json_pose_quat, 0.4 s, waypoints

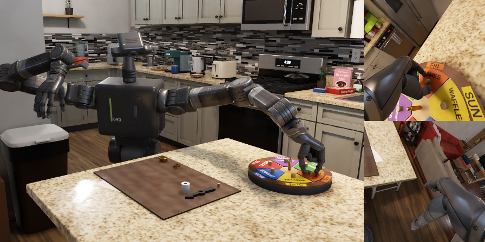R 411 -155 193, 0 0 -100, 100 0 0, 96, tips 15 -12 123, 21 106 124, 4 106 125, -13 107 122, -28 104 102. L 416 759 48, 1 2 -100, 35 -94 -1, 15, tips 15 -26 124, 15 -68 126, 7 -44 70, -10 -41 63, -22 -40 57. Base. Camera 1620 566 484, -95 -19 -23, -20 98 1
{"right": {"position": [0.411, -0.155, 0.193], "rotation": [0.000, 0.707, 0.707, -0.003], "gripper": 0.096, "thumb": [0.015, -0.012, 0.123], "index": [0.021, 0.106, 0.124], "middle": [0.004, 0.106, 0.125], "ring": [-0.013, 0.107, 0.122], "little": [-0.028, 0.104, 0.102]}, "left": {"position": [0.416, 0.759, 0.048], "rotation": [0.008, -0.984, -0.178, -0.005], "gripper": 0.015, "thumb": [0.015, -0.026, 0.124], "index": [0.015, -0.068, 0.126], "middle": [0.007, -0.044, 0.070], "ring": [-0.010, -0.041, 0.063], "little": [-0.022, -0.040, 0.057]}, "base": [0.000, 0.000, 0.000]}

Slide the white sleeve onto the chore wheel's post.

{"left": {"position": [0.415, 0.759, 0.059], "index": [0.015, -0.068, 0.125], "middle": [0.006, -0.044, 0.073], "ring": [-0.010, -0.040, 0.065], "little": [-0.022, -0.040, 0.058]}}
